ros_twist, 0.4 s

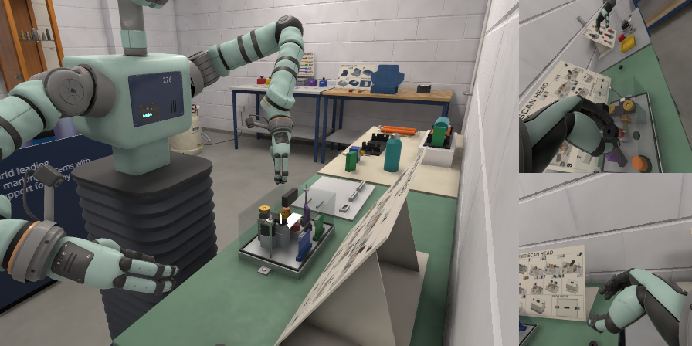R 510 -419 212, 14 81 -57, 99 -17 0, 35, tips 13 15 104, 20 63 105, 6 63 105. L 438 43 160, 0 -1 -100, -63 78 0, 19, tips 12 -23 104, 20 -54 105, 5 -54 105. Base. Camera 803 -643 469, -49 80 -36, 85 52 -2

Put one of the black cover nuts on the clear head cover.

right_twist: {linear: {x: 0.000, y: 0.001, z: 0.000}, angular: {x: 0.00, y: 0.00, z: 0.00}}
right_gripper: {position: 0.036}
right_thumb: {thumb_x: 0.000, thumb_y: 0.000, thumb_z: 0.000}
right_index: {index_x: 0.000, index_y: 0.000, index_z: 0.000}
right_middle: {middle_x: 0.000, middle_y: 0.000, middle_z: 0.000}
left_twist: {linear: {x: 0.063, y: 0.071, z: 0.005}, angular: {x: 0.00, y: 0.01, z: -0.20}}
left_gripper: {position: 0.004}
left_thumb: {thumb_x: 0.000, thumb_y: 0.000, thumb_z: 0.000}
left_index: {index_x: 0.000, index_y: 0.000, index_z: 0.000}
left_middle: {middle_x: 0.000, middle_y: 0.000, middle_z: 0.000}
cmd_vel: {linear: {x: 0.000, y: 0.000}, angular: {z: 0.000}}
